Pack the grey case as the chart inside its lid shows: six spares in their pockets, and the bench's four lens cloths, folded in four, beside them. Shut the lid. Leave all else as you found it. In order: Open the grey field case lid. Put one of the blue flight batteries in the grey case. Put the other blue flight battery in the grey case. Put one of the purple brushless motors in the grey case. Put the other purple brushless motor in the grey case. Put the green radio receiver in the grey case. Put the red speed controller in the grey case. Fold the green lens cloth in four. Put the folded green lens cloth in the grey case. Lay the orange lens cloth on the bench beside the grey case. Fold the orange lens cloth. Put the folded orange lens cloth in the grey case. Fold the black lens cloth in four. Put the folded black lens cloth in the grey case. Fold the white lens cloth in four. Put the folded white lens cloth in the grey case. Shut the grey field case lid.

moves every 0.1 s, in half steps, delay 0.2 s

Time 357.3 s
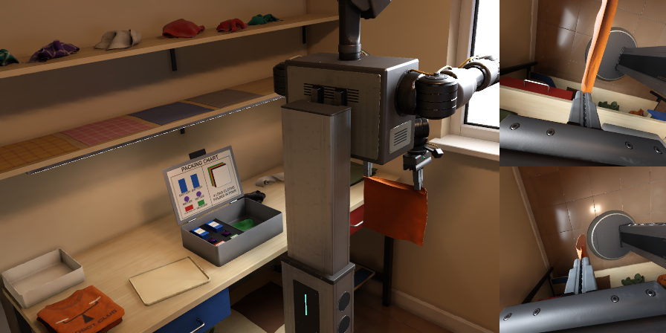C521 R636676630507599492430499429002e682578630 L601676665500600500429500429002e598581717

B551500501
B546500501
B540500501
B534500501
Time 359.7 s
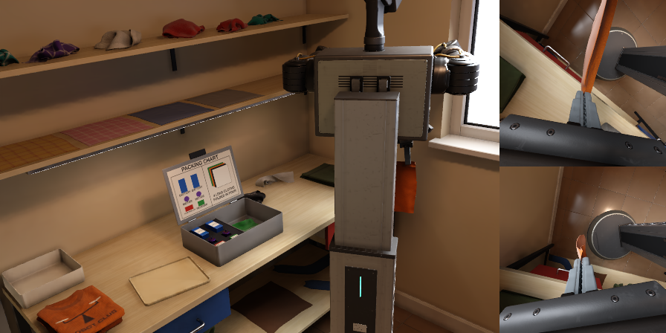C521 R641676688510599496471499404002e685578711 L593676703500600500470500405002e571581752

B500500583
B500500582
B500500582
B500500580
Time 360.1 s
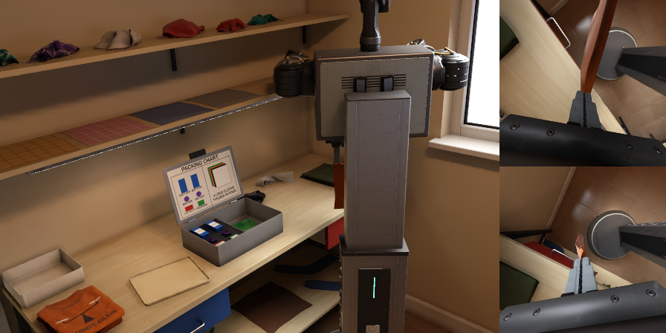C521 R624676699510599499495499400002e661578731 L574676701500600500495500400002e540581743

B500500578
B500500576
B500500571
B500500566
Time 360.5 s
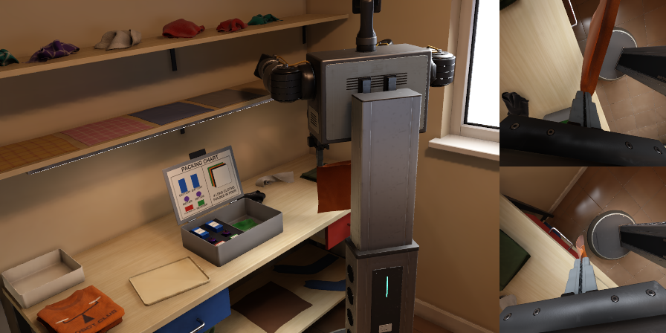C521 R605676705510599501520499402002e633578745 L556676695501600500519500402002e513581727

B500500562
B500500556
B500500549
B500500543
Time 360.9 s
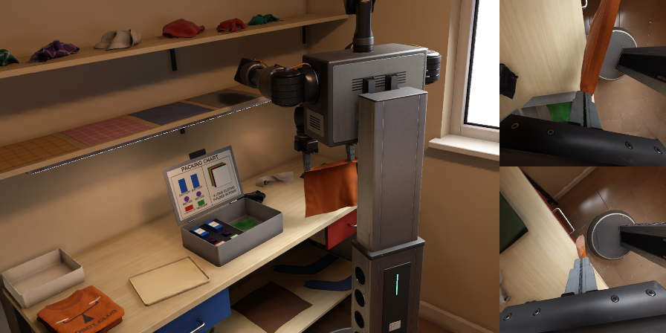C521 R589676706510599503539499408002e607578751 L543676687501600500538500408002e494581709

B500500537
B500500530
B500500522
R504500502 L502500501 B500500513
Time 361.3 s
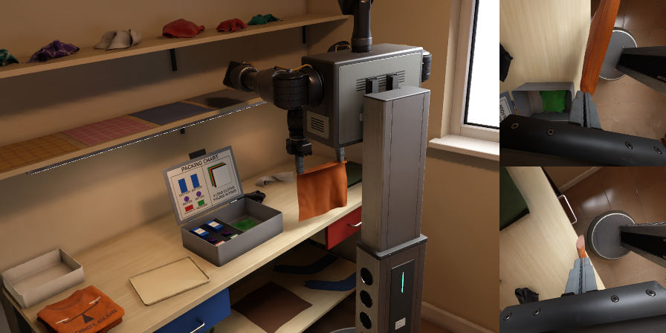C521 R579676705509599505550499413002e590578752 L535676680500600500550500413002e483581696

hold
hold
hold
hold
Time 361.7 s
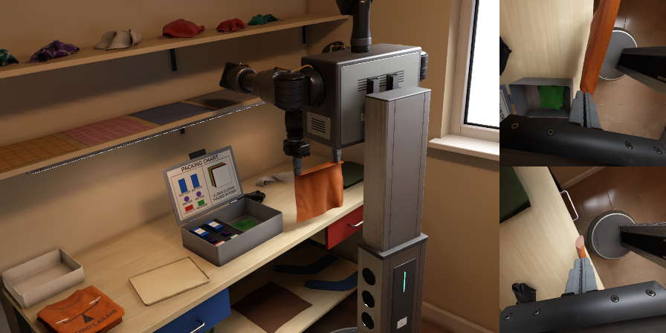C521 R577676705509599505553499415002e585578752 L534676678501600500552500415002e480581691

hold
hold
hold
hold
